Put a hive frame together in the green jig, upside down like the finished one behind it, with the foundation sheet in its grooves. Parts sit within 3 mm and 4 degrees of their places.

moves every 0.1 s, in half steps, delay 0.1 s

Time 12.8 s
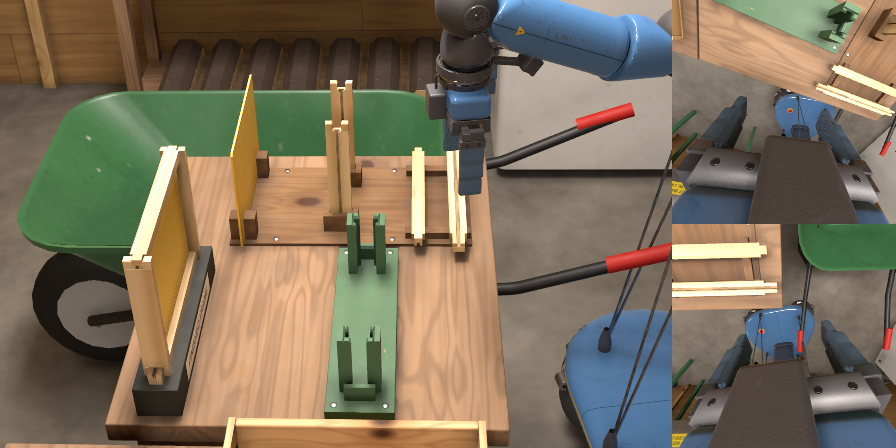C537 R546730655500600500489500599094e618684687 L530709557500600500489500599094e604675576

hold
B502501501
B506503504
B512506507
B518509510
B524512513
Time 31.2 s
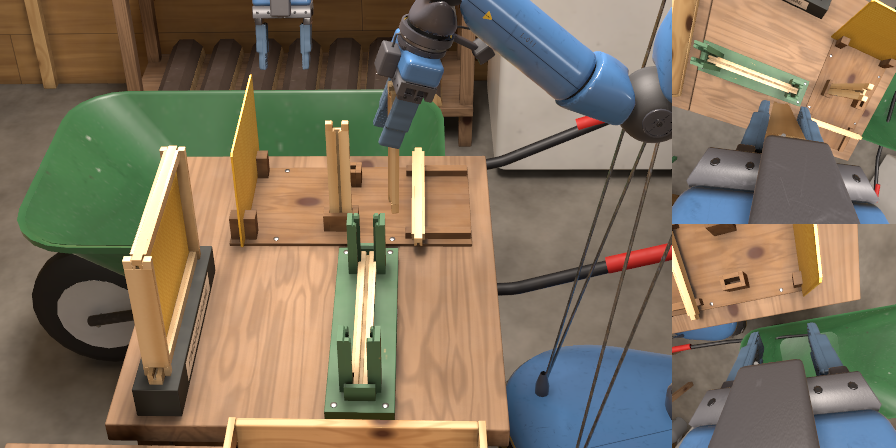C537 R467728665498594466400500506060e546681674 L505701564466594494480500598038e591690564

L478514389498422499500
L478514389500420500500
L479512391500422500500
L478512393498422499500
L480512400498426501500
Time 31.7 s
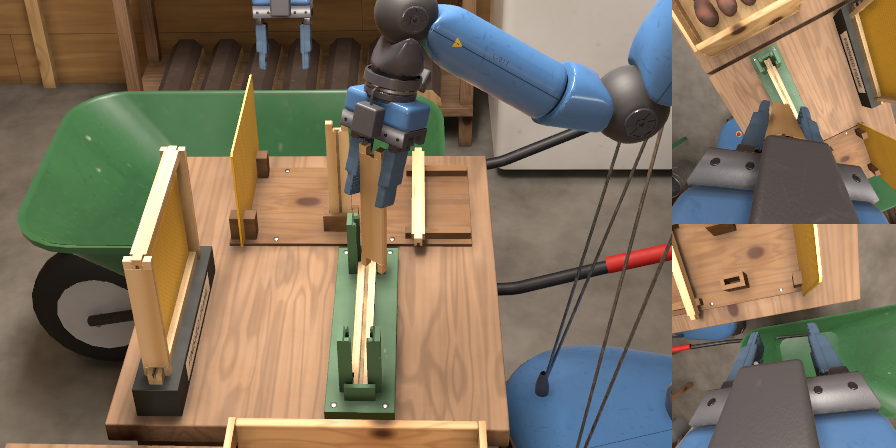C537 R467728665498594466400500506060e546681674 L498705534481594473419500558038e581686557

L482512409498432501500
L488512431500450500500
L494512458500470500500
L497506482499486502500
L499500496
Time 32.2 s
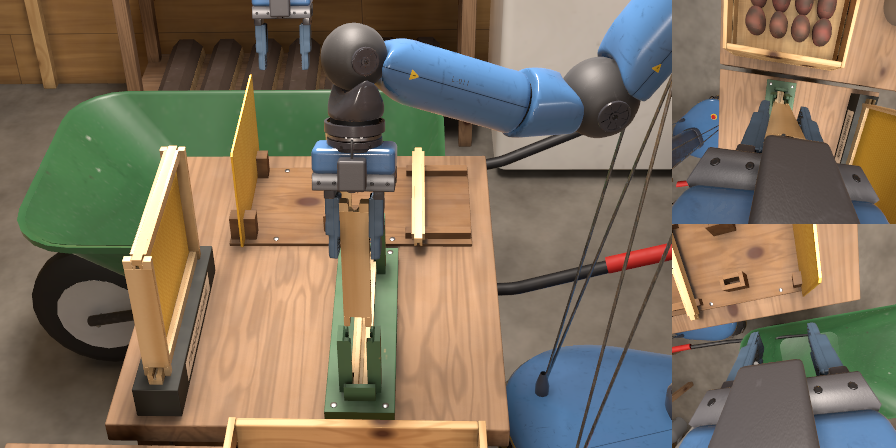C537 R466728665498594466400500506060e546681674 L494709513498594466400501507038e570678550

hold
L501500502
hold
hold
L500506500501500498500
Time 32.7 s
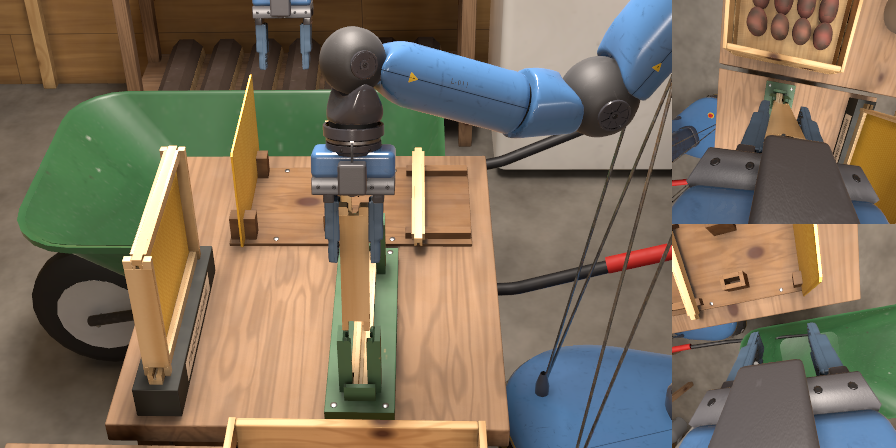C537 R466728665498594466400500506060e546681674 L494709512498594466400500506038e570678549

L502514501501500496500
L502518501
L500524500
L500542500
L500556500
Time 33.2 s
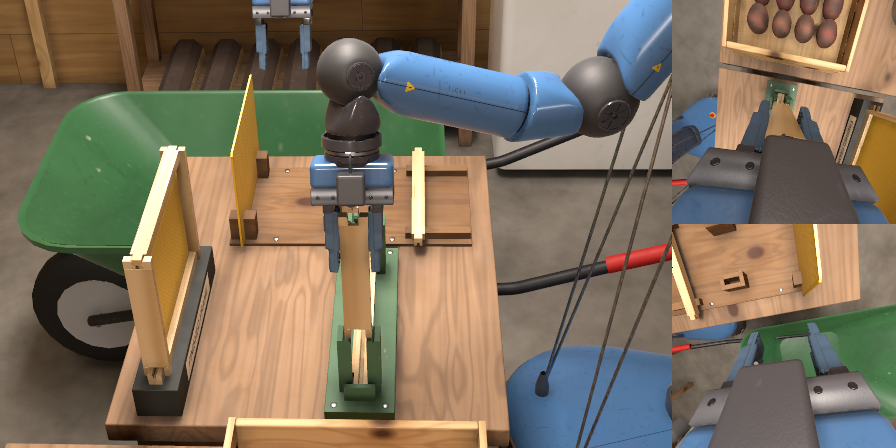C537 R466728665498594466400500506060e546681674 L494715512499594466400501506038e571679550

L500562500
L500558500
L500548500
L500536500
L501528502
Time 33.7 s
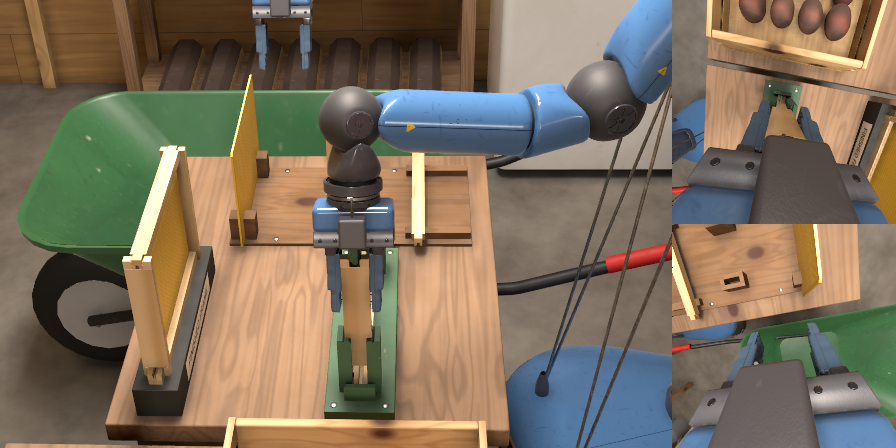C537 R466728665498594466400500506060e546681674 L494729512499594466400502506038e572680550

L501524502
L500514500
hold
hold
hold
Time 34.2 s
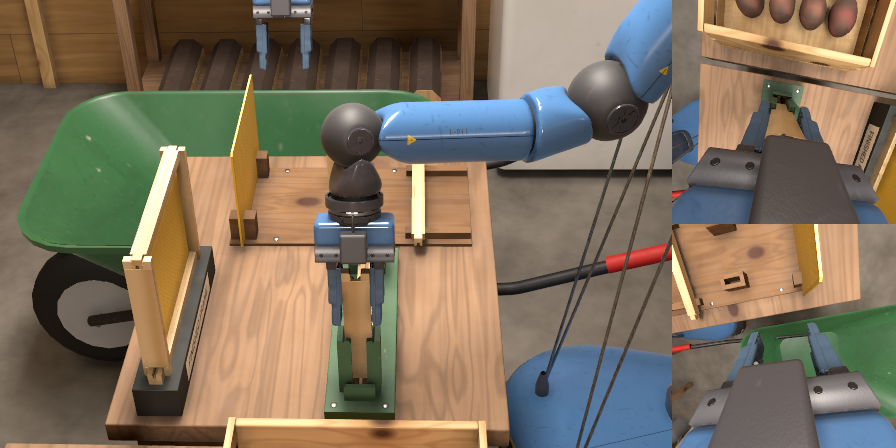C537 R467728665498594466400500506060e546681674 L494734512499594466400501506038e573680550

L500506500502500501518
hold
hold
hold
hold
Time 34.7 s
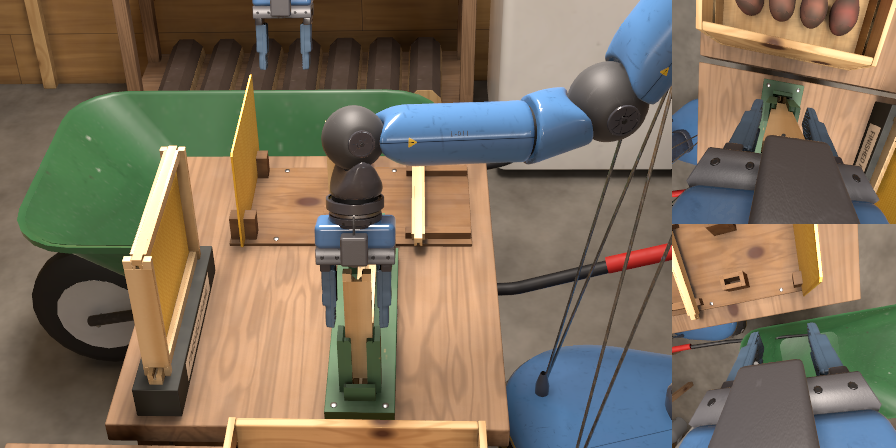C537 R467728665498594466400500506060e546681674 L494735512499594466400501506056e573680550

hold
R503498497 L502494501
R507494483 L502478501
R513490464 L500460500
R521486437 L500432500
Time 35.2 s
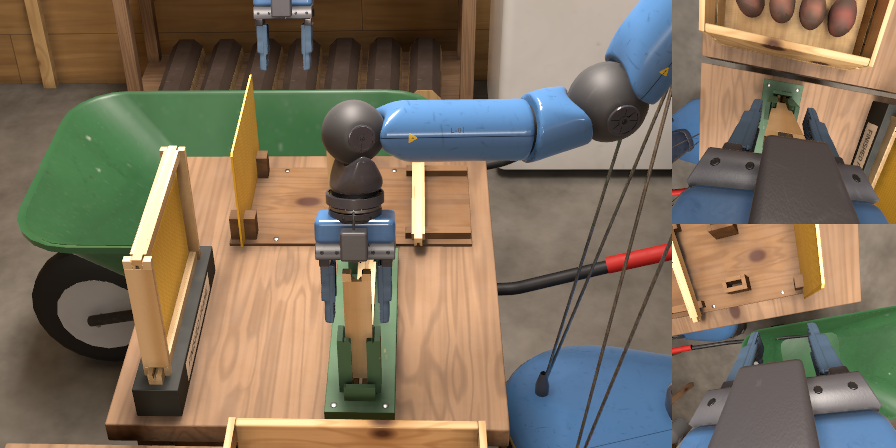C537 R468727661498594466400500506060e548682672 L494730513499594467400501506056e573680550

R531480413 L502410499
R536476404 L509414492
R536476402 L521434486
R537476400 L546460474
R534476402 L568482462
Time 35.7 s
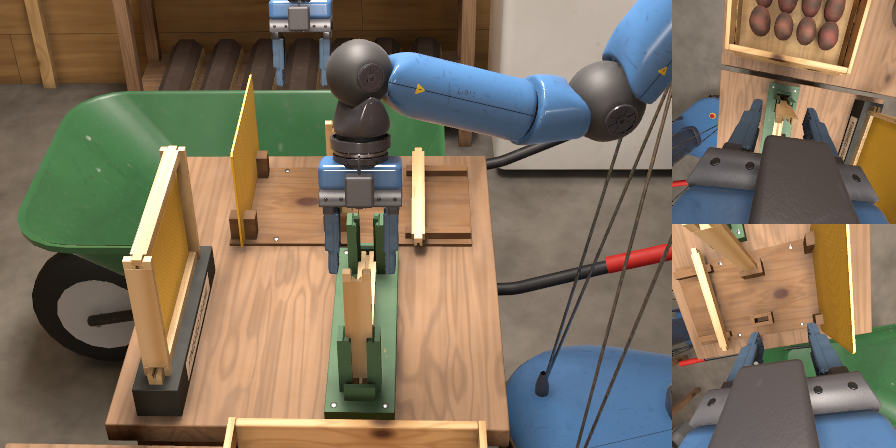C537 R477721635497594466400500506060e555686662 L499710509498594467400500506056e574681548

R536476402 L586496457
R536474402498498499500 L598502461
R536476404 L600508466
R531478411 L595512470
R522488434 L573512479
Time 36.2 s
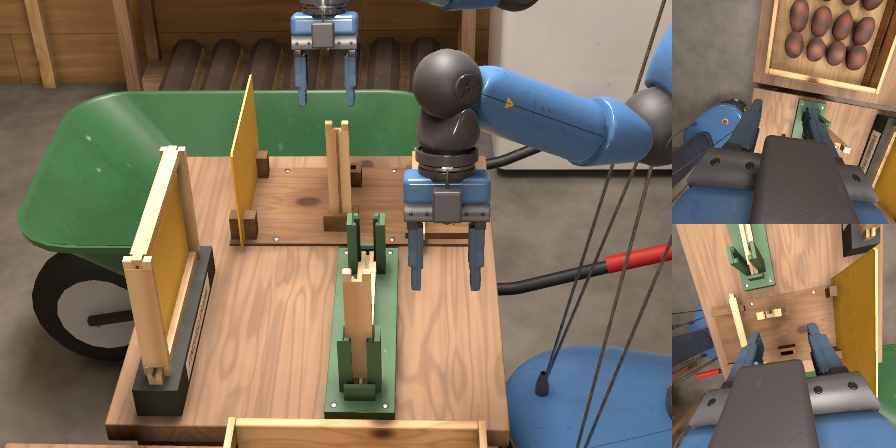C537 R486715611498594466400500505060e558687655 L523711500498594467400500506056e589688548

R515500457 L548508487
R506504481 L523504494
R501502496
hold
hold
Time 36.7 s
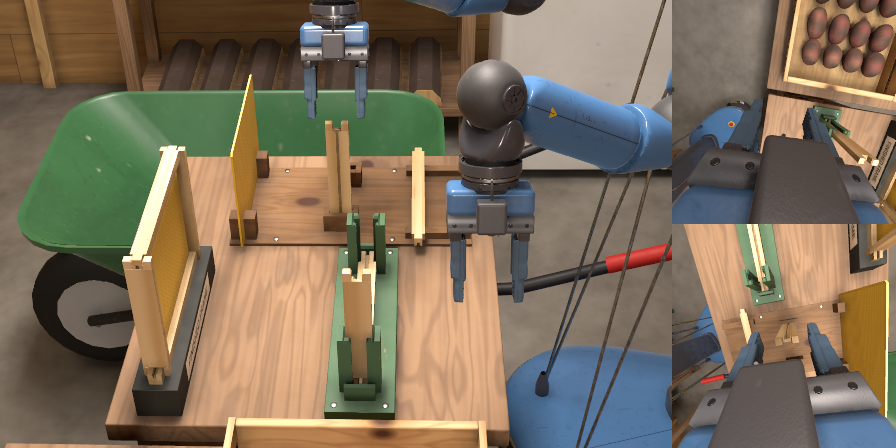C537 R489714603498594466400500505060e559687651 L532713497499594467400501506056e597692549

R500514500
R500530500
R500546500
R499558502
R499564502
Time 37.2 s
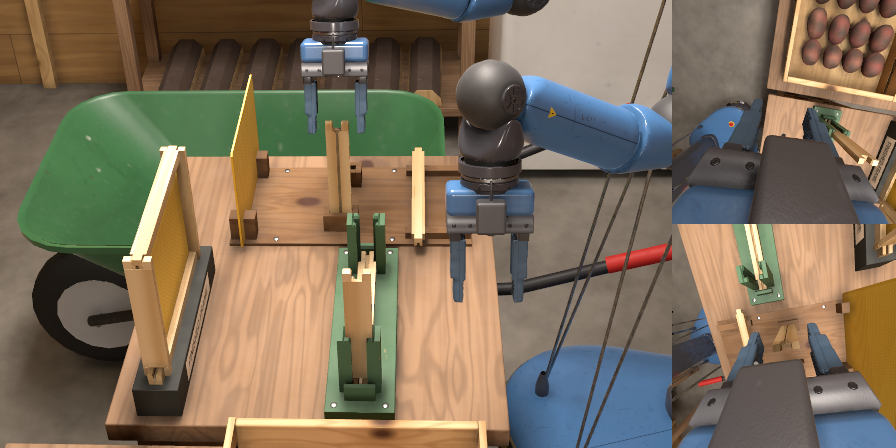C537 R488724603498594466400500505060e561688652 L532713497499594467400501506056e597692549

R500562500
R502550501
R502534501
R500516500
hold
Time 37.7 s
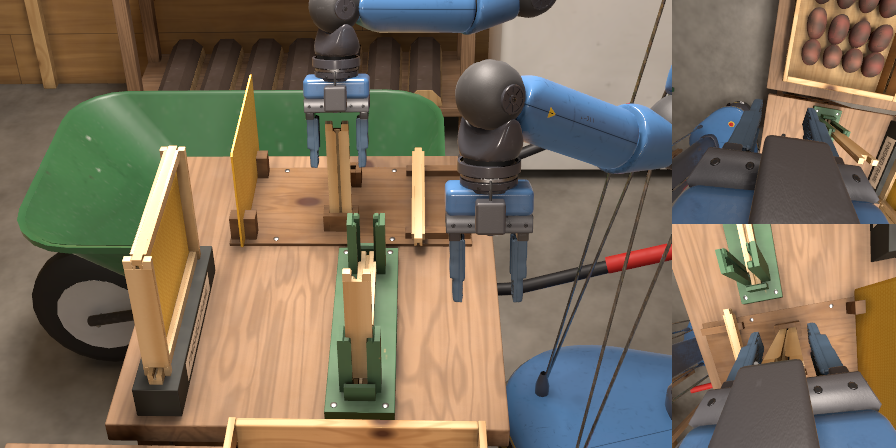C537 R488736603498594465400500505060e563689653 L532713497499594467400501506056e597692549

R500500500
R500500500500500500460
R500500500500500500460
R500498500500500500460
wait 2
R500498500500500500460
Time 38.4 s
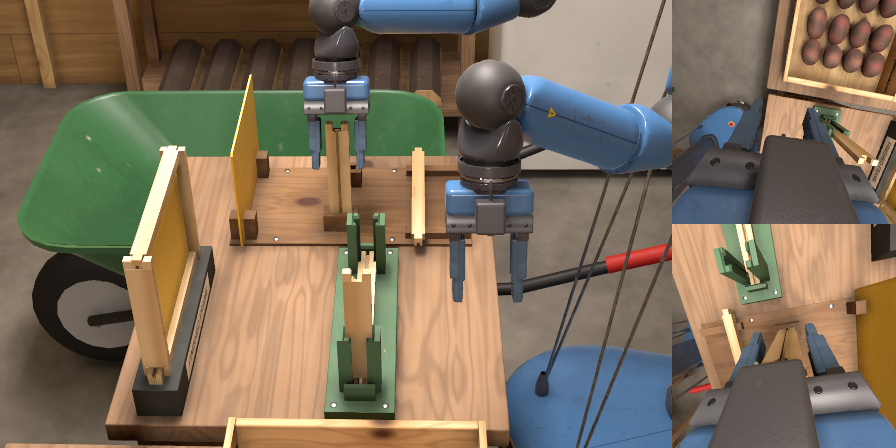C537 R488736603498594466400500505048e563689653 L532713497499594467400501506056e597692549

R500498500500500500490
R500500500500500500490
R500498500500500500490
R500482500
R500462500
R503440497
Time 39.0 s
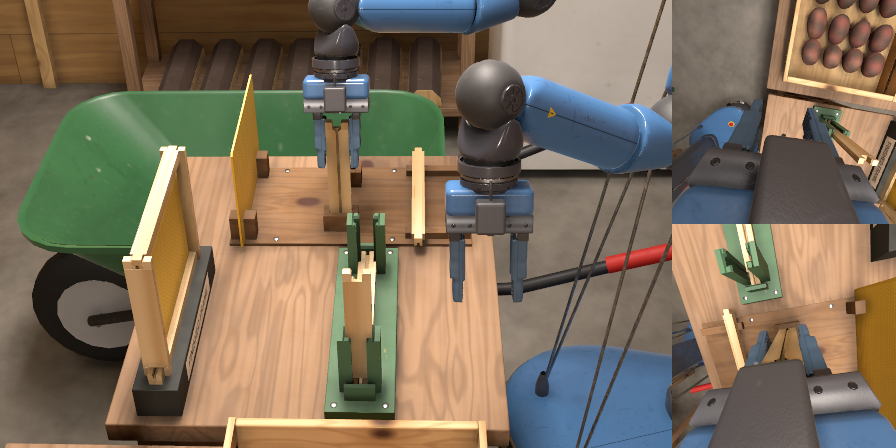C537 R488735603498594466400500505038e563689653 L532713497499594467400501506056e597692549

R505424491
R509424469
R517430445
R523438425
R527448418
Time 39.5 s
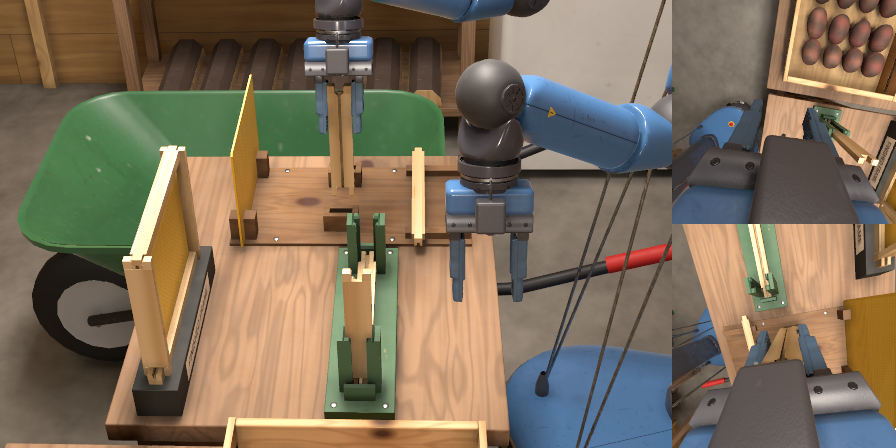C537 R490716596498594466400500506038e560687649 L532713497499594467400501506056e597692549

R529460413
R526476416
R519498439
R511512464
R507510485
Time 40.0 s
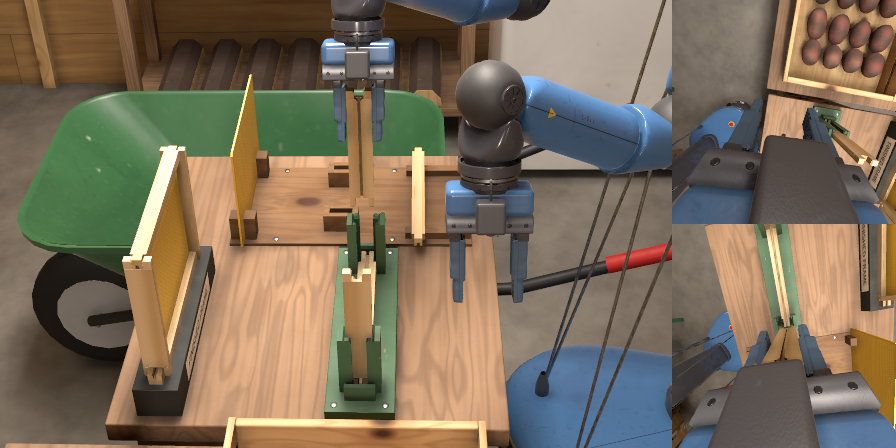C537 R497708574498594466400500505038e558683638 L532713497499594467400501506056e597692549

R501504496
hold
hold
R501506502
R501512502
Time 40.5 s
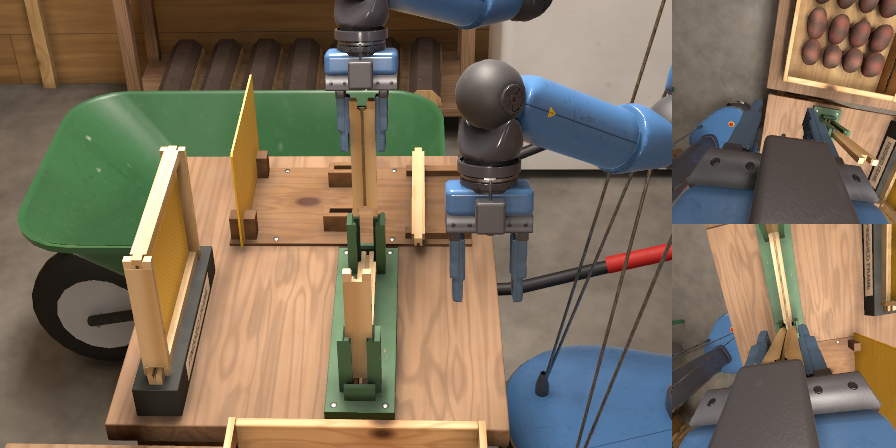C537 R498709572498594465400500505038e559683638 L532713497499594467400501506056e597692549

R499520502
R499526502
R502542501
R502556501
R500562500
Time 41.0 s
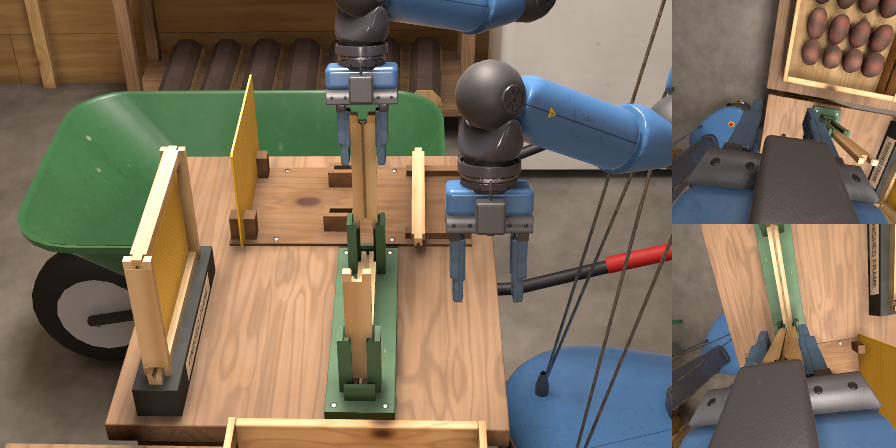C537 R498716572498594466400500505038e560684639 L532713497499594467400501506056e597692549

R500558500
R500546500
R500534500
R500528500
R502524501
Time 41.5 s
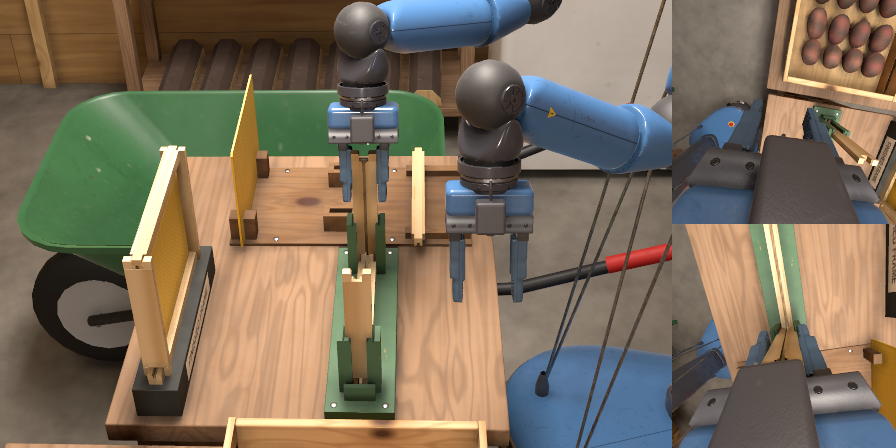C537 R498732572499594466400500505038e562686640 L532713497499594467400501506056e597692549

R502514501
R501506502
hold
hold
R500506500501502498518
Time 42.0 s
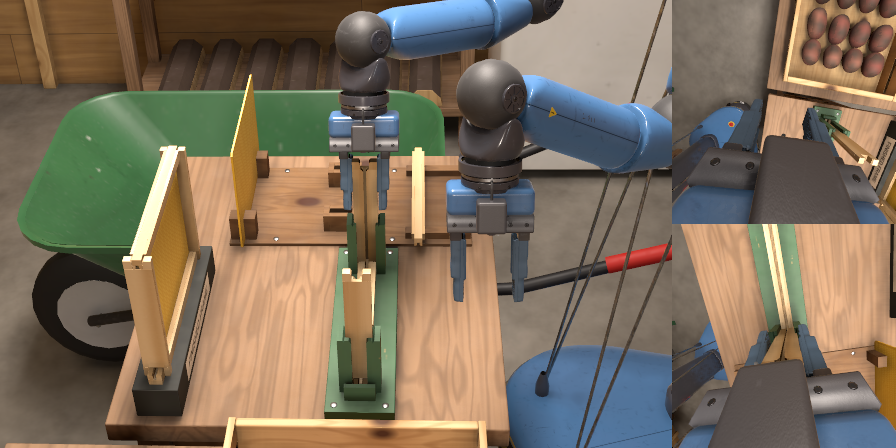C537 R498733572498594465400500505038e563686641 L532712497499594467400501506056e597692549

hold
R501506502500500500500
hold
hold
hold
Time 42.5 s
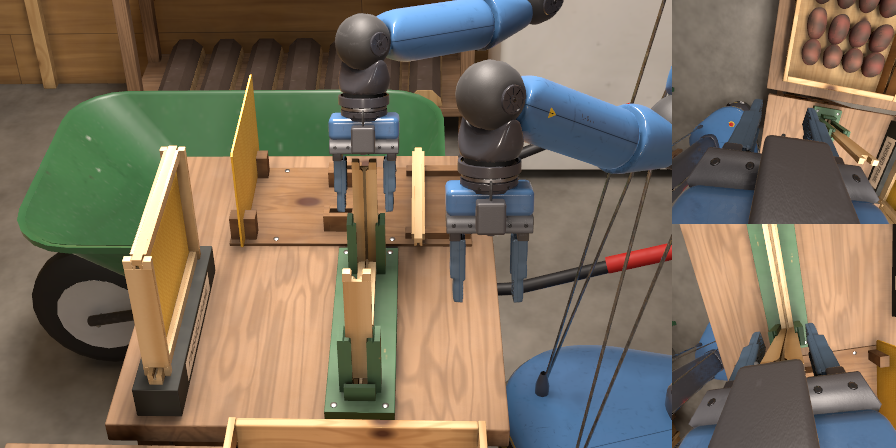C537 R498734573498594465400500506056e563686641 L532713497499594467400501506056e597692549

R500494500
R500478500
R500458500
R500428500
R500406500500500500480
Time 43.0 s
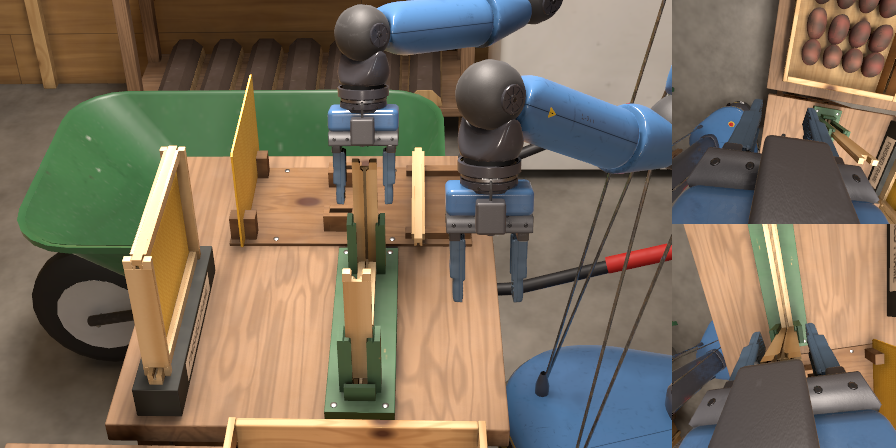C537 R498730573498594465400500506056e562686641 L532713497499594467400501506056e597692549

R491406508
R481422521
R459442544
R439464563
R427488574
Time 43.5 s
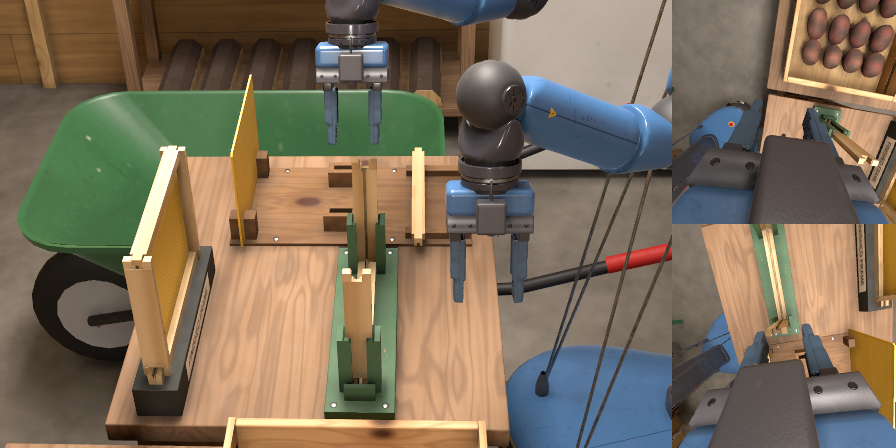C537 R491706580498594465400500506036e554681640 L532713497499594467400501506056e597692549

R424506577
R424518577
R426526578502500501500
R426528578
R427528576
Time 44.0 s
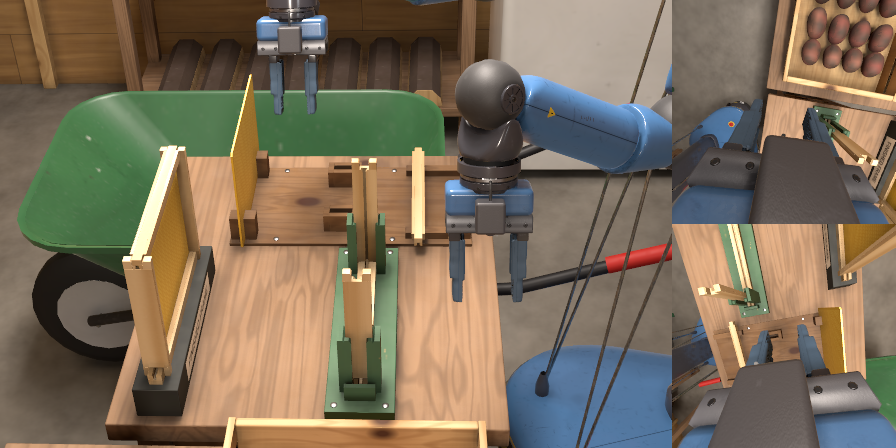C537 R470710601499594465400501506036e542676648 L532713497499594467400501506056e597692549

R427528574
R432526571
R450524554
R469522532
R485512514
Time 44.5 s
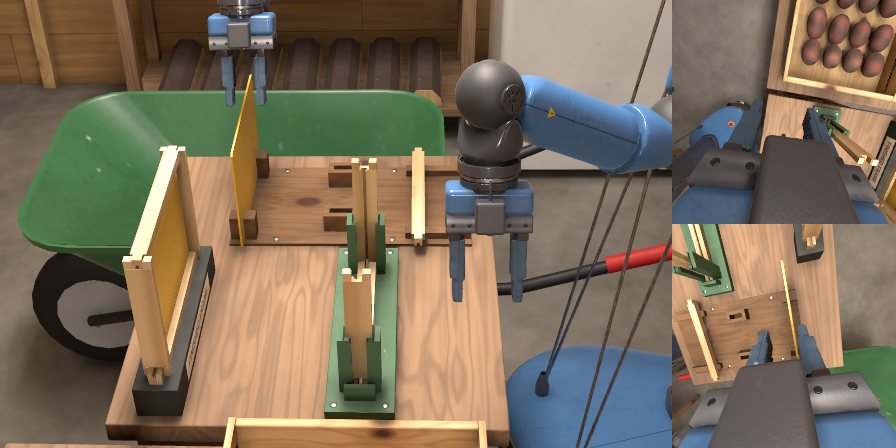C537 R453718619499594465400501506036e532668654 L532713497499594467400501506056e597692549

hold
hold
hold
hold
hold
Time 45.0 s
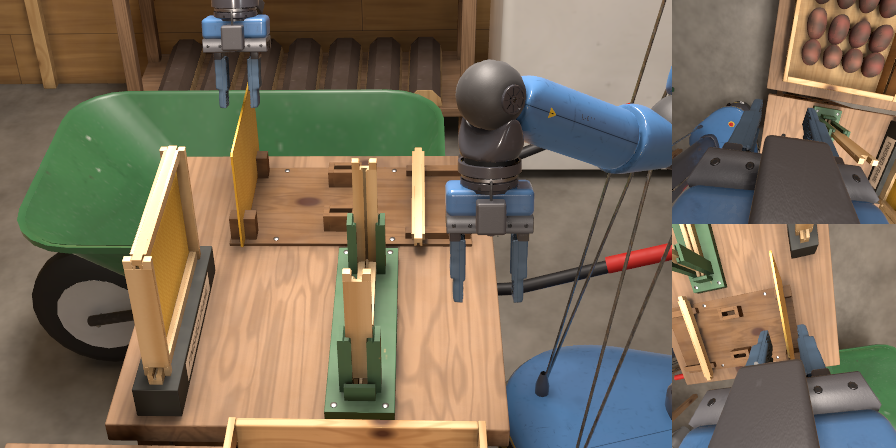C537 R452719620498594466400500506036e531668654 L532713497499594467400501506056e597692549

R500520500
R501542498
R501562498
R500572500
R502564501
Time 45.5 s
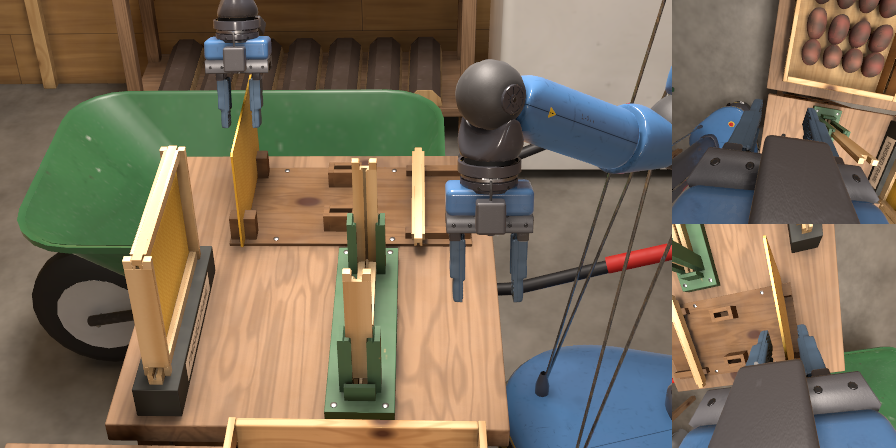C537 R452730620499594466400501506036e531668654 L532713497499594467400501506056e597692549

R502548501
R500526500
hold
hold
R502498501500500500464
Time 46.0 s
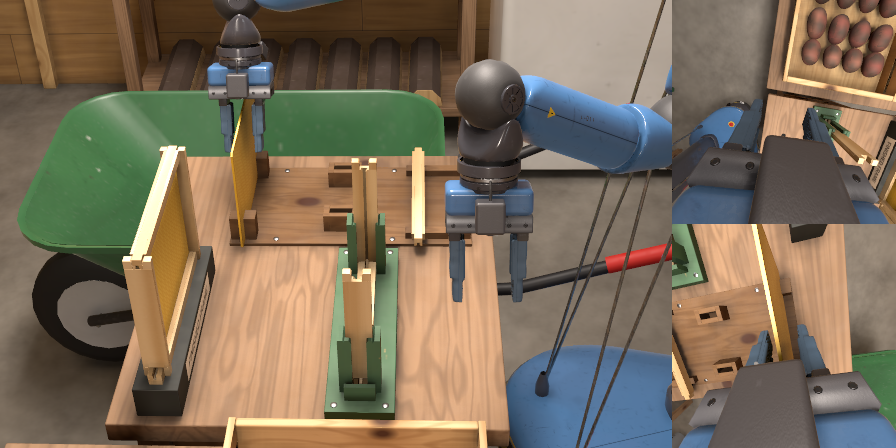C537 R452738620498594466400500506036e530666654 L532713497499594467400501506056e597692549

hold
hold
hold
hold
R500500500
hold
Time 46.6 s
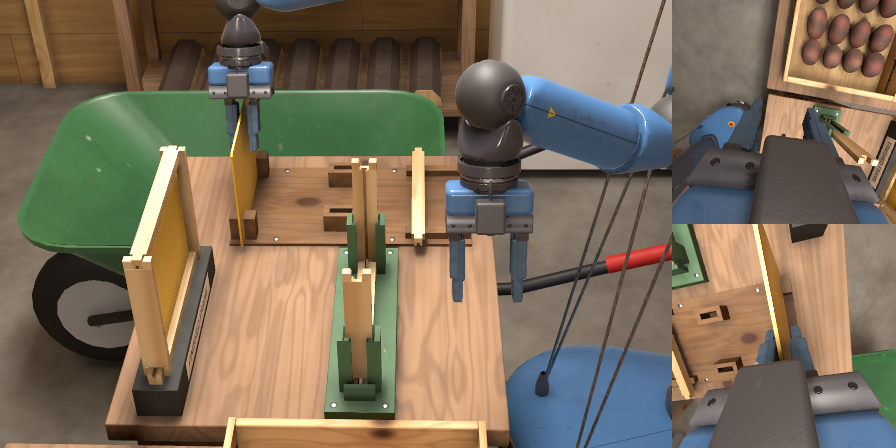C537 R452738620498594466400500506012e530666654 L532713497499594467400501506056e597692549

hold
R500496500
R500480500
R500458500
R502434499
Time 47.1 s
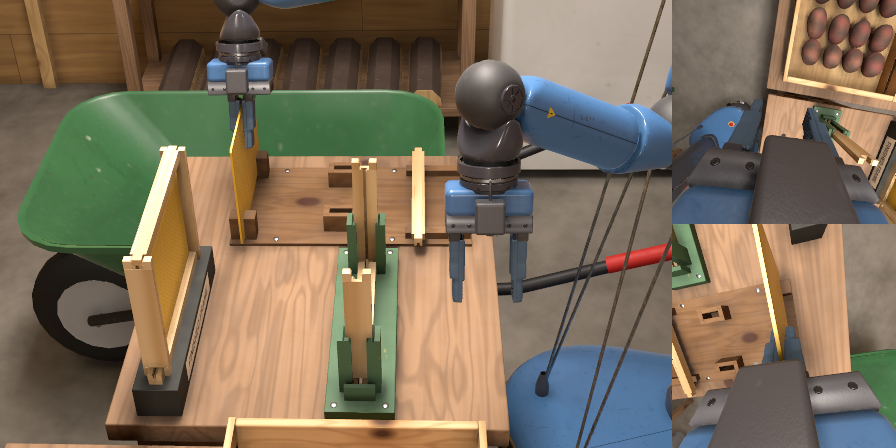C537 R452735620498594466400500506007e530667654 L532713497499594467400501506056e597692549

R504418493
R513414471
R523422446
R529432427
R534440416
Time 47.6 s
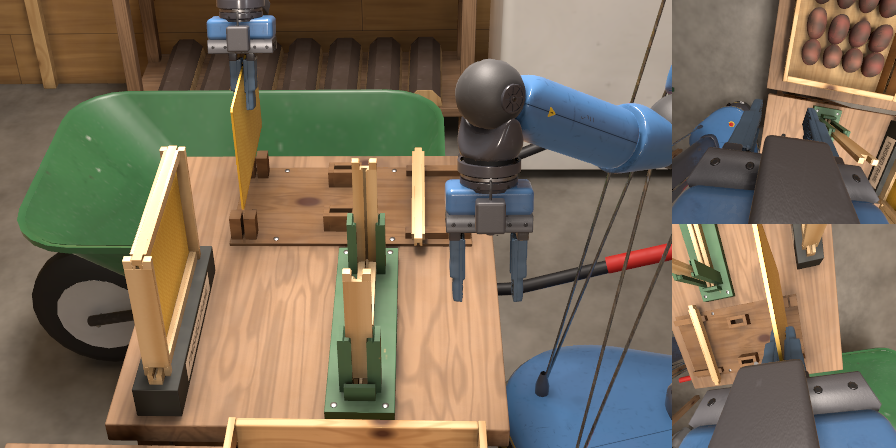C537 R455714612498594466400500506007e533669652 L532713497499594467400501506056e597692549

R535442412
R535442412500500500500
R535440414
R536440415
R537442413
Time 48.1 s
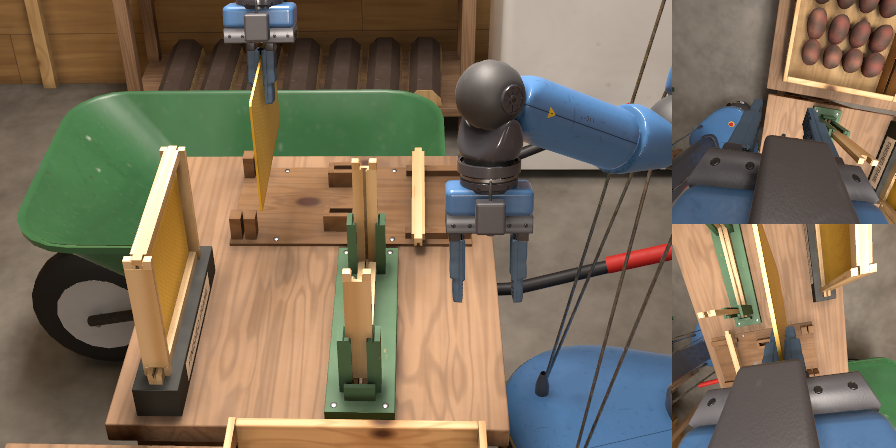C537 R466696585498594466400500506007e536667637 L532713497499594467400501506056e597692549

R540446412
R546452412
R552460411
R560472412
R567482416
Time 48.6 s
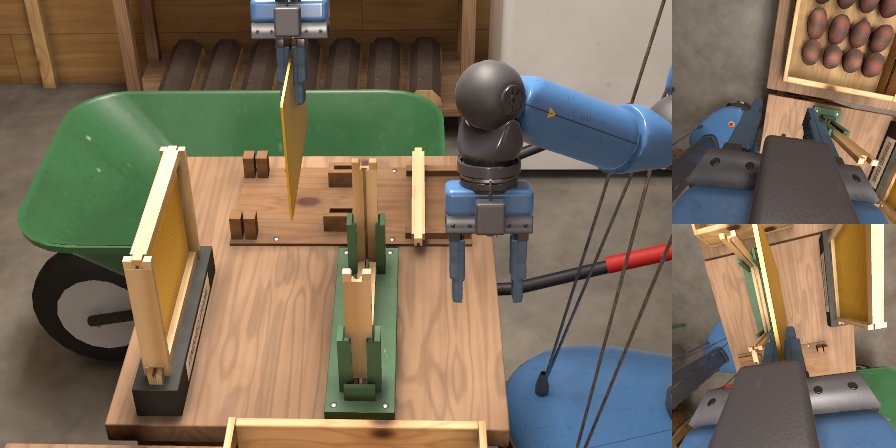C537 R480684560498594466400500506007e539662624 L532713497499594467400501506056e597692549

R573494420
R570504427
R554510445
R535512467
R517510486
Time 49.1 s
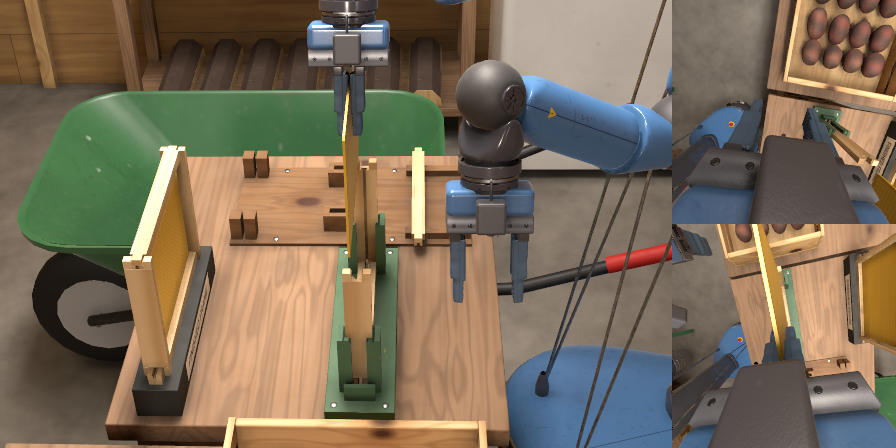C537 R496686543498594466400500506007e547663615 L532713497499594467400501506056e597692549

hold
hold
hold
R500506500
R502516501
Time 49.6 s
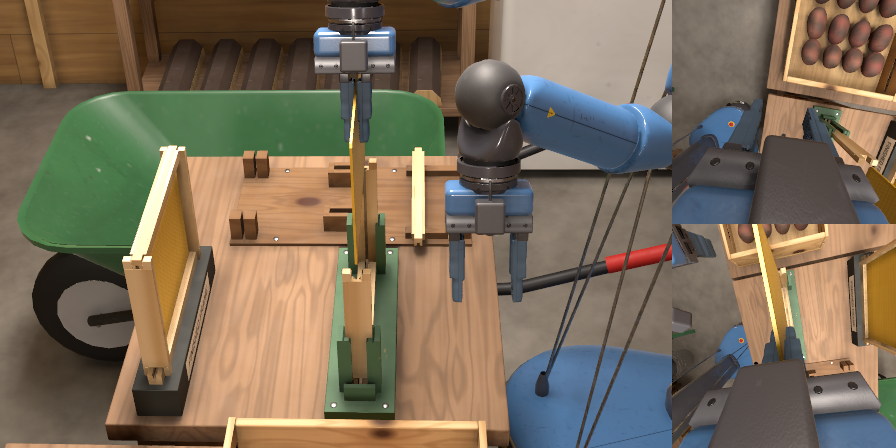C537 R496686542498594466400500506007e548663615 L532713497499594467400501506056e597692549

R502522501
R500524500
R500528500
R501538502
R501556502
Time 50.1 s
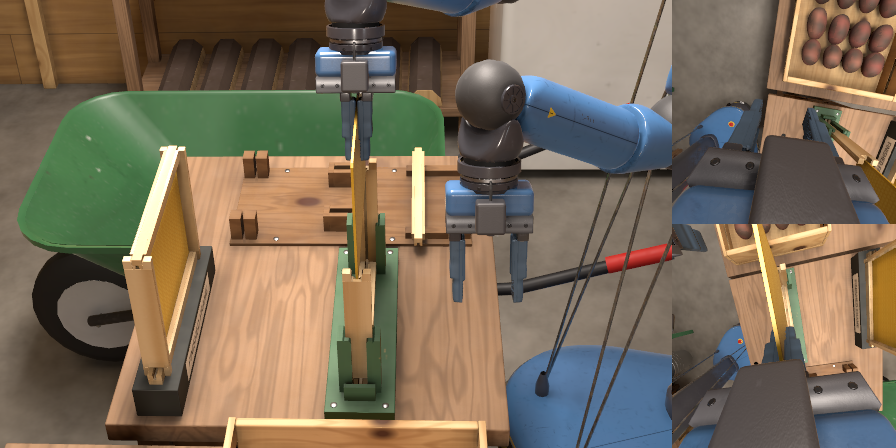C537 R496695542498594466400500506007e549666617 L532713497499594467400501506056e597692549

R500572500499500502500
R500580500
R502584501
R502584501
R500580500
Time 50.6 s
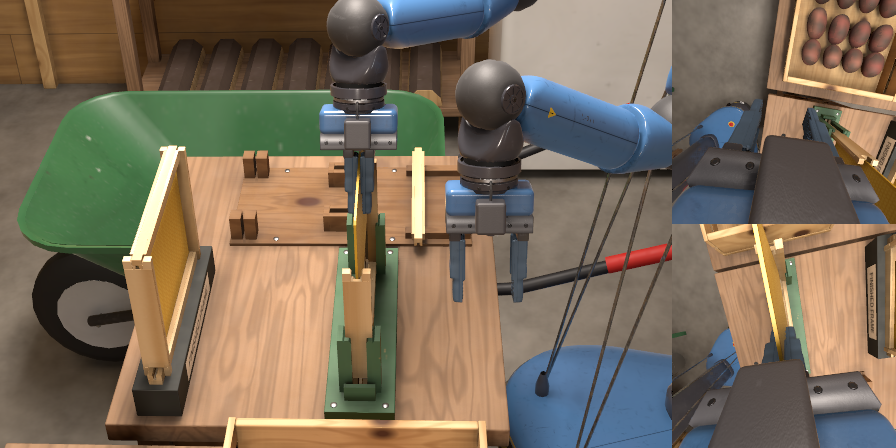C537 R496715542498594466400500506007e552670620 L532713497499594467400501506056e597692549

R500570500
R501560502
R502544501
R500530500
R500512500
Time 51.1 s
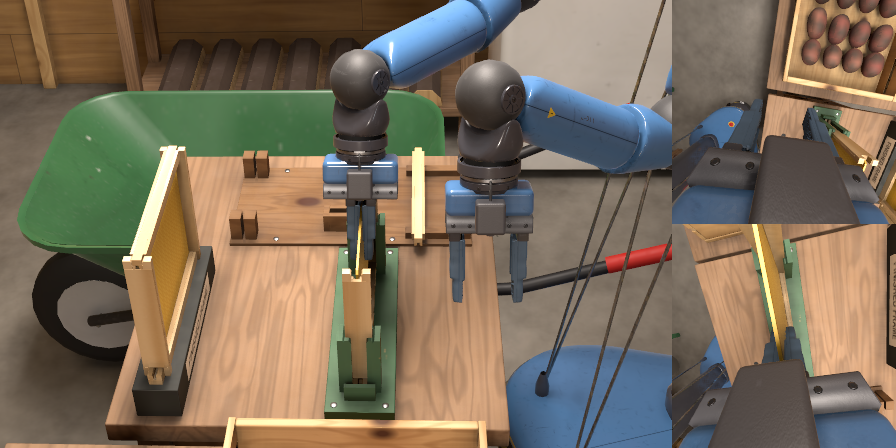C537 R496733542498594466400500506007e552670620 L532713497499594467400501506056e597692549

hold
hold
R500502500500500500518
hold
hold
hold
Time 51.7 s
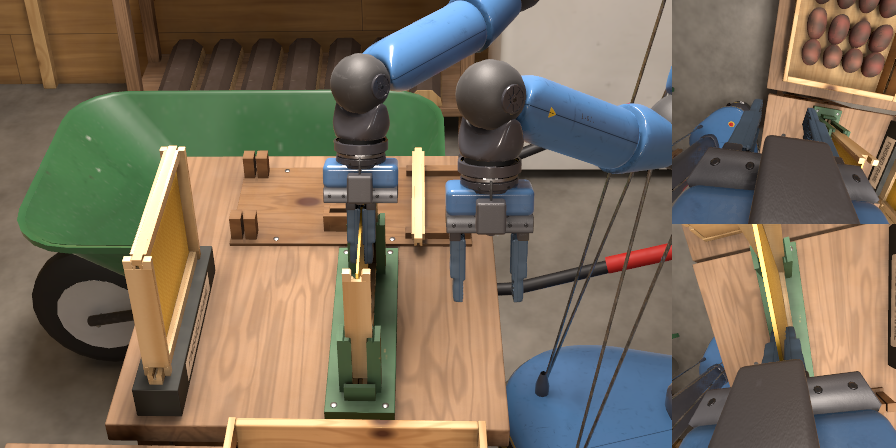C537 R496733542497594466400499506012e552670620 L532713497499594467400501506056e597692549

hold
hold
R502496501
R502482501
R500462500
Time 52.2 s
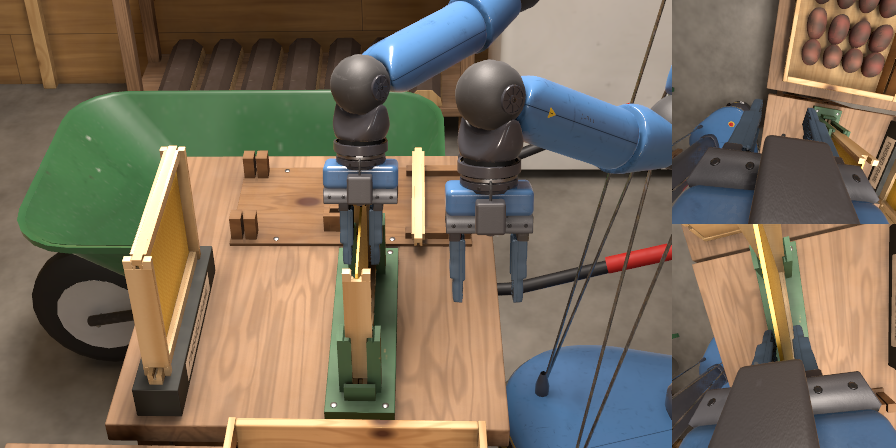C537 R496733542497594465400499506025e553671620 L532713497499594467400501506056e597692549

R500436500
R501418504501500498521
R507422519
R512438537502500499500
R521460563504500499500
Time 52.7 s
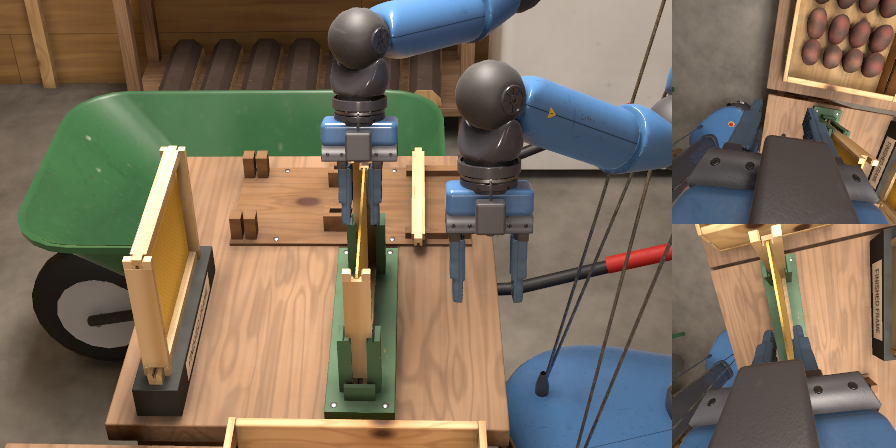C537 R497716544498594465400500506025e553672621 L532713497499594467400501506056e597692549

R526472585506500500500
R528480599506500500500
R530484601507498498500
R530496601509498499500
R530508599509500499500
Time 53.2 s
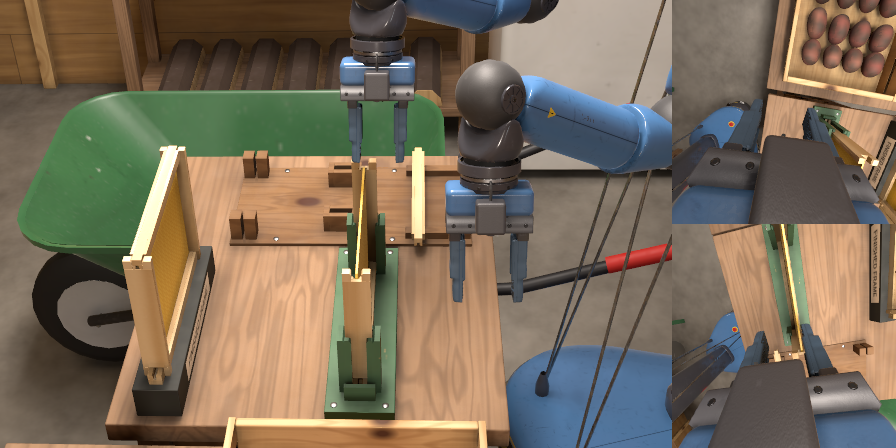C537 R504708567498595470400500506046e560682633 L532713497499594467400501506056e597692549

R530526595507500498500
R527542590507500498500
R525558583506500500500
R523570574506500500500
R520578565506500500500
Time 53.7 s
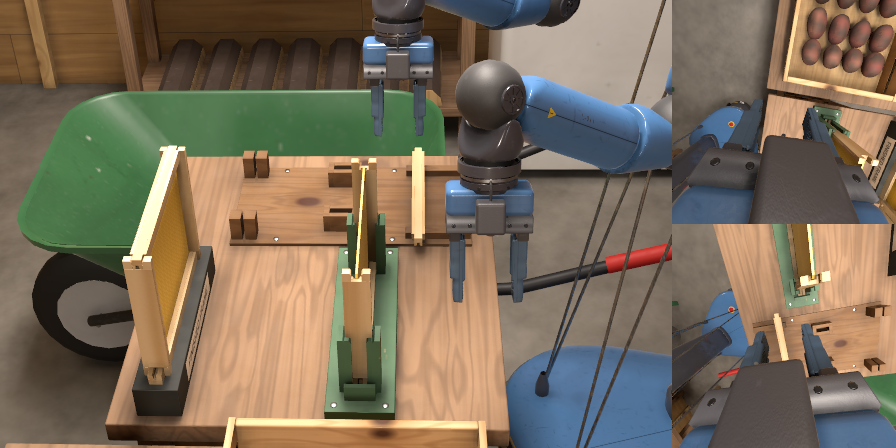C537 R512718594498597476400500506046e575692651 L532713497499594467400501506056e597692549

R517582560504500499500
R517582560504500499500
R517580560504500499500
R518580558504500501500
R517576553504500501500
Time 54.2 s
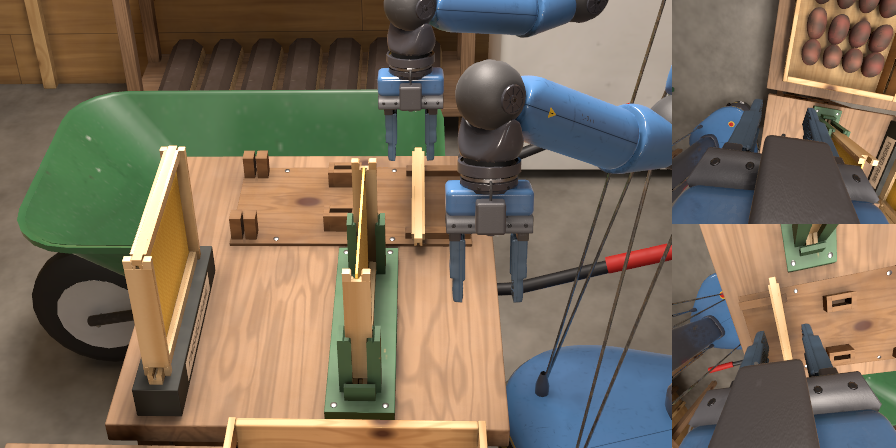C537 R516739609499598480400501505046e585695660 L532713497499594467400501506056e597692549

R514558538
R508538521502500501500
R503520509
hold
hold
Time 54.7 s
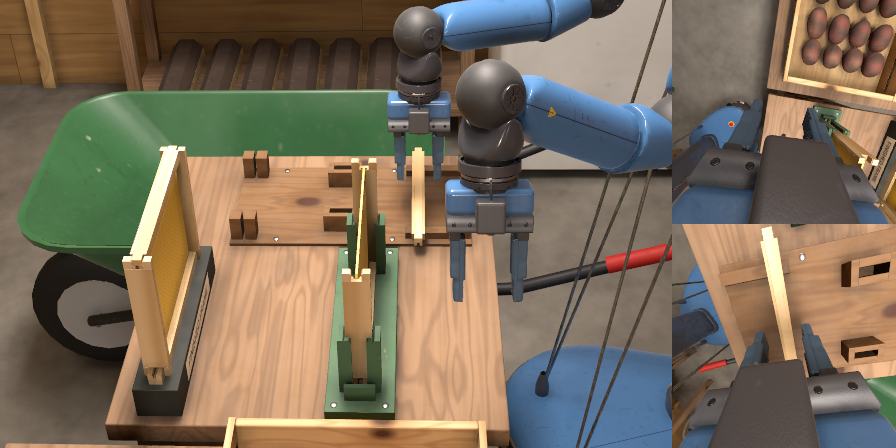C537 R519753618499598482400500505046e592696664 L532713497499594467400501506056e597692549

hold
hold
hold
R500510500
R500522500
R500536500
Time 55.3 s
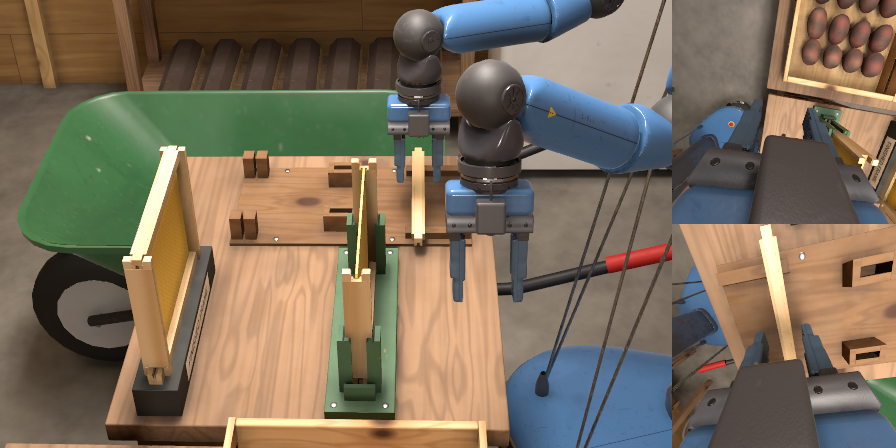C537 R519755618499598482400500505046e592696664 L532713497499594467400501506056e597692549

R500544500
R500538500
R500526500
R502512501
hold
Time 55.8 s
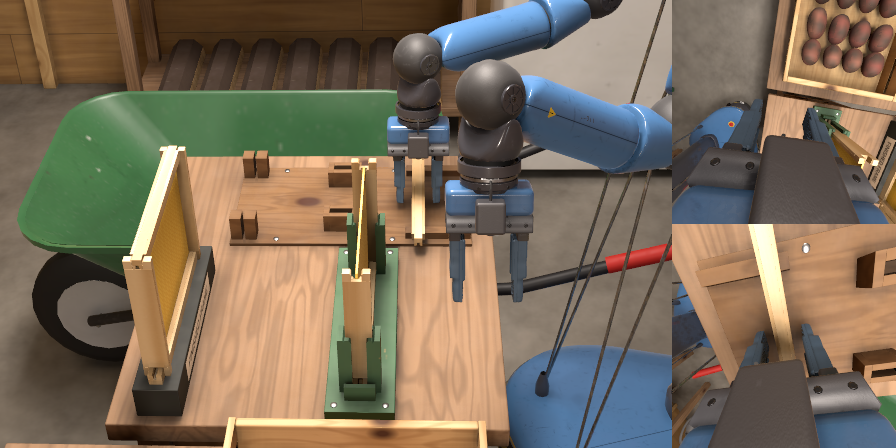C537 R519764618499598482400500505046e591696663 L532713497499594467400501506056e597692549

hold
R500500500500502500460
R500500500500502500460
R500500500500500500460
hold
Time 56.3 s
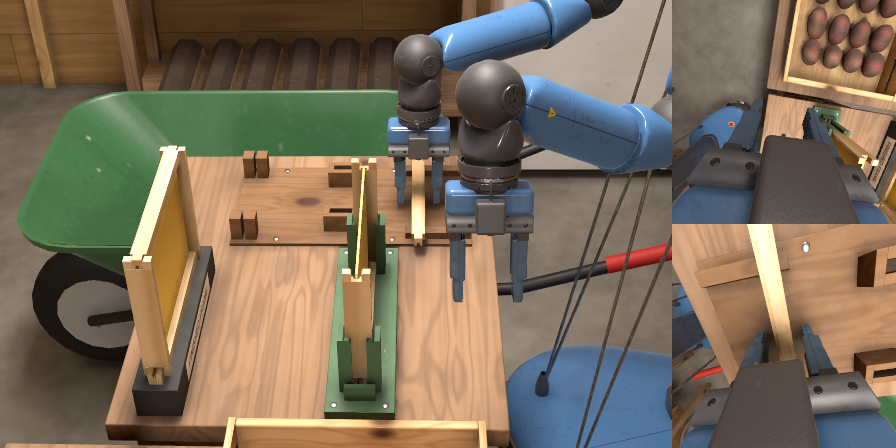C537 R519764618499598482400500506046e591696664 L532713497499594467400501506056e597692549

hold
R500498500500500500463
hold
hold
R500496500
